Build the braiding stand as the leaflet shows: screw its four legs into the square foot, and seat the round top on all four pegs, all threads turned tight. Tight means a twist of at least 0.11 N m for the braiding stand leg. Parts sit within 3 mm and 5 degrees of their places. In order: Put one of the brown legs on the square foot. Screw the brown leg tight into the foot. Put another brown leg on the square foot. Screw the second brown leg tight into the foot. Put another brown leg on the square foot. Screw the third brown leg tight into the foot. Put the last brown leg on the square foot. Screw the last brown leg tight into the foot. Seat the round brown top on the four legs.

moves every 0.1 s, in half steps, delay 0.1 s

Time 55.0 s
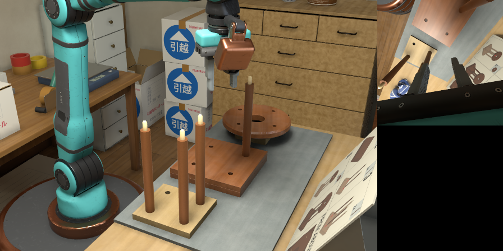C527 R515593477500600500586500552044

R442500418498388499500
R455500435499410502500
R469498458498438501500
R483498478
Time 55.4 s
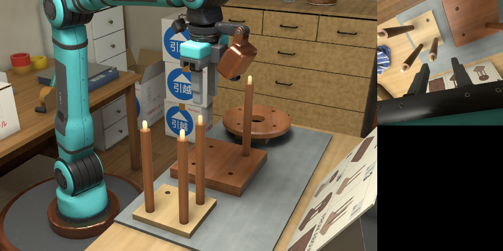C527 R508594465500600500547500588044

hold
hold
hold
hold
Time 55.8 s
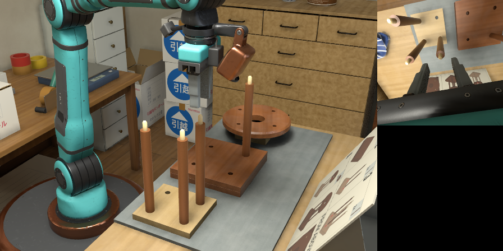C527 R507594464500600500542500591044

hold
hold
hold
R500498504
hold
hold
R499496503
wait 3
R498510501
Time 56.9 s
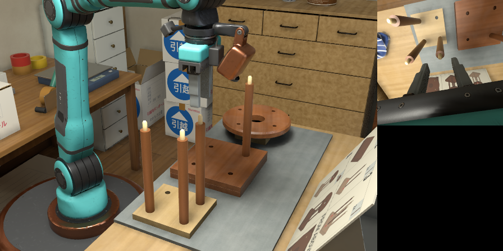C527 R507593464500600500542500591044

R498524501
R498548501
R499566503
R499578503
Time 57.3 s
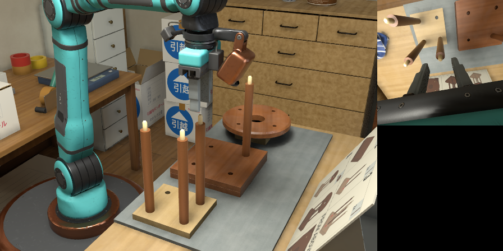C527 R507600464500600500542500591044

R499580503
R498566501
R499550503
R499528503
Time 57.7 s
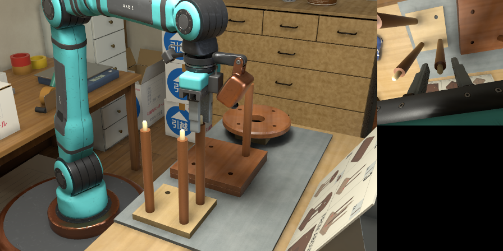C527 R507610464500600500542500591044

hold
hold
R498500501500500500460
R498498501500500500460
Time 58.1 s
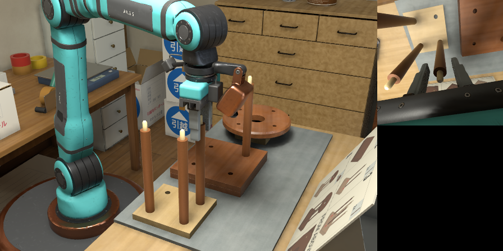C527 R507613464500600500542500591044

R498498501500500500462
hold
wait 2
R499492503500498500500
R499484503500494500500
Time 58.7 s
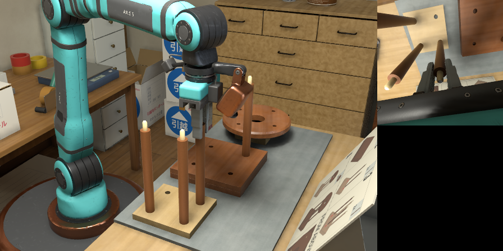C527 R507613464500600500541500591021

R499468503500476500500
R499454503500452500500
R500440504500418500500
R503432508500390500500
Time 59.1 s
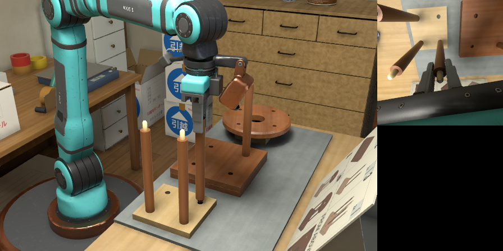C527 R507607464500600500521500598021

R509436514500368500500
R517442525500356500500
R531456540500352500500
R540468556502350501500
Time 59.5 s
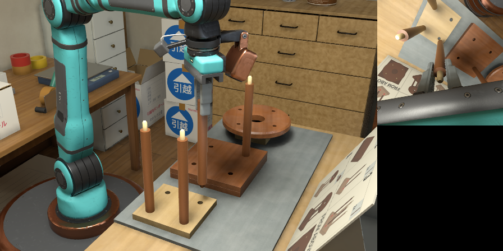C527 R509598467500600500449500586021

R552480570502350501500
R558490579500348500500
R559496581502348499500
R556500576502350499500
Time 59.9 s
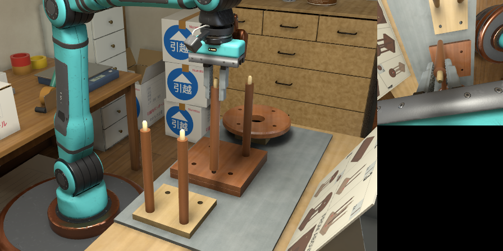C527 R518596478500600500402500521021

R549500565502356500500
R540500556500366500500
R531498543500390500500
R521498530500420500500
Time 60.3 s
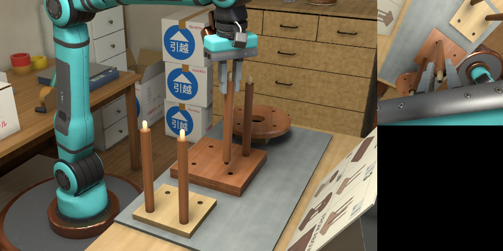C527 R525597488500600500414500449021

R511498518500454500500
hold
R499498504500492500500
R499496502
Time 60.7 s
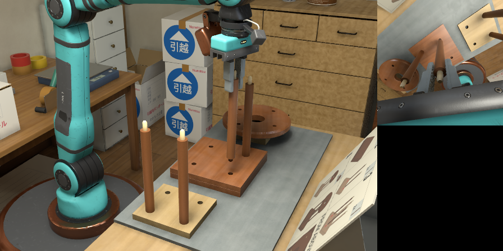C527 R527597490500600500426500433021

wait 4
R497498500
hold
hold
R499510501
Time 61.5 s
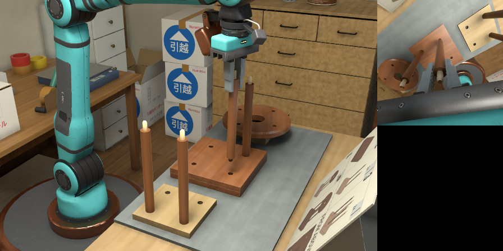C527 R527597490500600500426500433021

R499522501
R499536501
R499542501
R500540500
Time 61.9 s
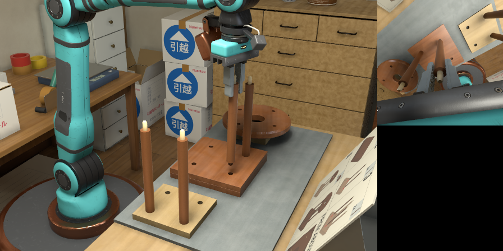C527 R527601490500600500426500433021

R499532501
R499522501
R497514500
R496508502
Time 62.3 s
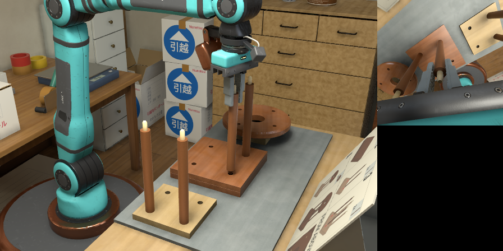C527 R527606490500600500426500433021

R496506502500506500500
R496504502500546500500
R499502501500590500500
R499504502500628500500
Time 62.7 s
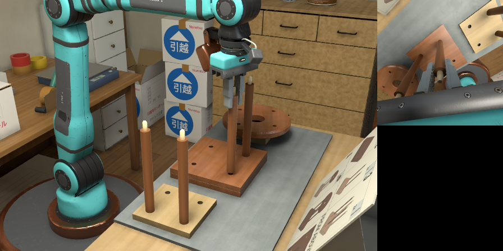C527 R527607490500600500415500448021

R499504502500644500500
R497504501500652500500
R498504500500654500500
R500504500500654500500
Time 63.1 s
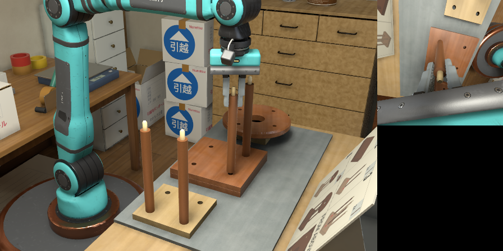C527 R527607490500600500406500535021

R500504500500654500500
R500504500500654500500
R498504501500656500500
R500504500500656500500
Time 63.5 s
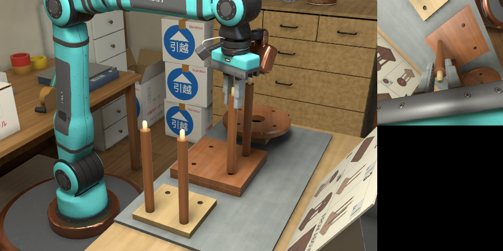C527 R527607489500600500463500593021

R498504499500656500500
R498504499500654500500
R498504500500654500500
R498504500500654500500
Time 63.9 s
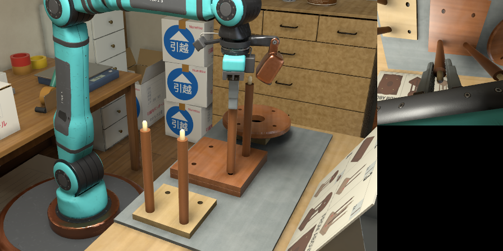C527 R527607489500600500534500594021

R498504501500656500500
R497504499500656500500
R499504499500656500500
R498504499500654500500
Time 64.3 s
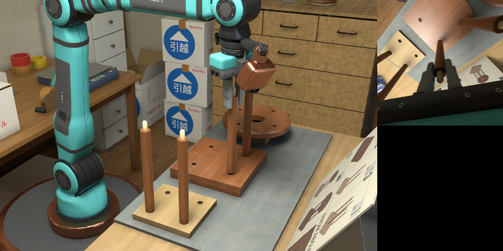C527 R527607489500600500596500527021

R498504499500654500500
R498504500500654500500
R498504500500654500500
R498504500500656500500
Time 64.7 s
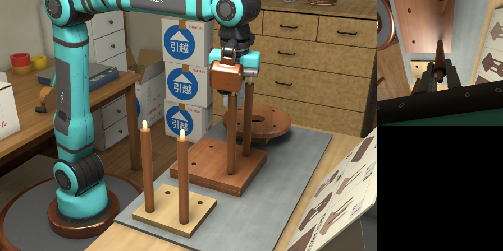C527 R527607489500600500590500456021

R498504501500656500500
R497504500500656500500
R497504500500654500500
R497504501500654500500
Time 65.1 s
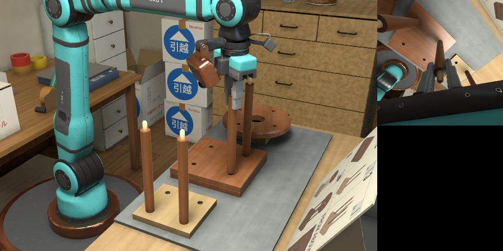C527 R527607489500600500517500401021

R498504501500646500500
R498502500500608500500
R498502500500564500500
hold
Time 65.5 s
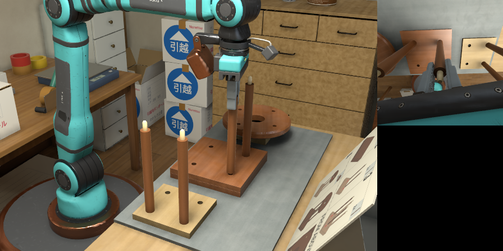C527 R527607489500600500464500407021

hold
hold
hold
R498502501500500500510
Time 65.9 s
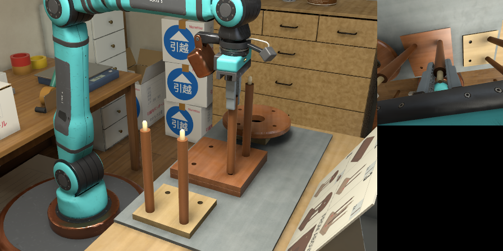C527 R527607489500600500460500408021

R498502501500500500509
R498502501
hold
R498498501500492500500
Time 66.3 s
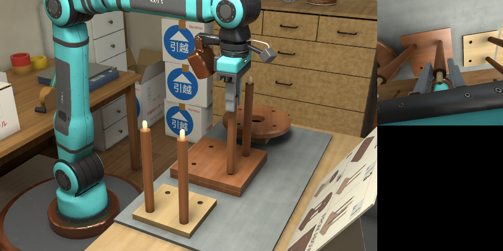C527 R527608489500600500460500408030

R498496501500454500500
R498496501500408500500
R498496501500374500500
R498498500500356500500
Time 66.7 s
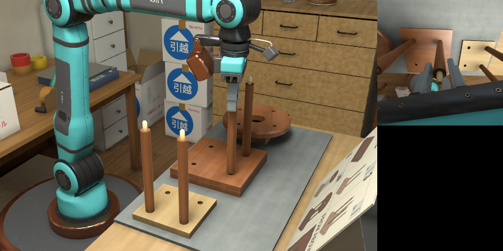C527 R527608489500600500496500400030

R498498500500350500500
R498498500500348500500
R499496502500346500500
R499496502498346499500
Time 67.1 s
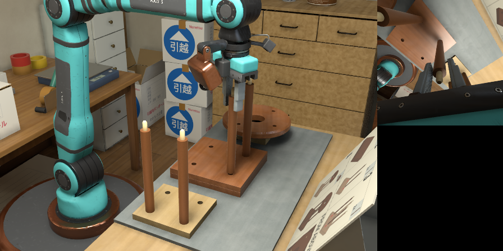C527 R527608489499600500571501429030

R499496501499346499500
R498496501499346498500
R498498501500346500500
R498498502500348500500
